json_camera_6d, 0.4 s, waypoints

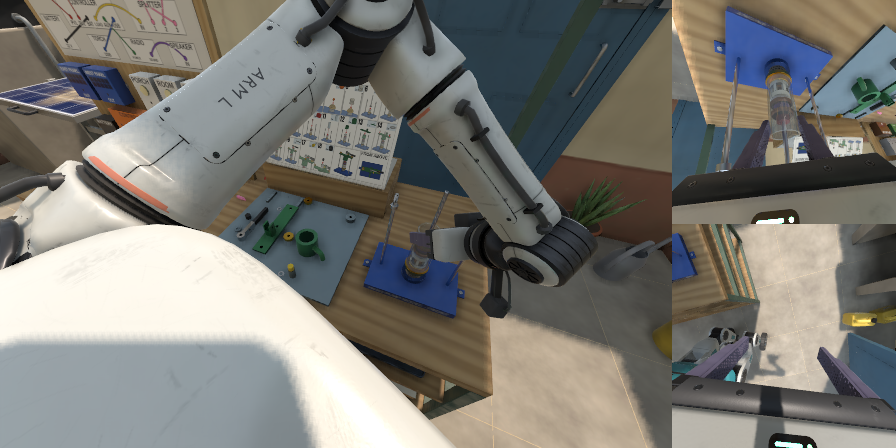R 459 242 19, 0 70 71, 71 50 -49, 128. L 200 27 511, -10 0 100, -99 9 -10, 52. Base. Head 45 46. Camera 550, 0 -70 -71
{"right": {"position": [0.459, 0.242, 0.019], "rotation": [0.704, -0.507, 0.497, 0.710, 0.503, -0.493], "gripper": 0.128}, "left": {"position": [0.200, 0.027, 0.511], "rotation": [0.088, 0.996, 0.012, -0.991, 0.088, -0.099], "gripper": 0.052}, "base": [0.000, 0.000, 0.000], "head": [0.780, 0.794]}

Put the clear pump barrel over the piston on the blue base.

{"right": {"position": [0.459, 0.241, 0.020], "rotation": [0.704, -0.507, 0.497, 0.710, 0.503, -0.493], "gripper": 0.128}, "left": {"position": [0.200, 0.027, 0.511], "rotation": [0.094, 0.996, 0.012, -0.991, 0.094, -0.093], "gripper": 0.063}, "base": [0.000, 0.000, 0.000], "head": [0.780, 0.794]}
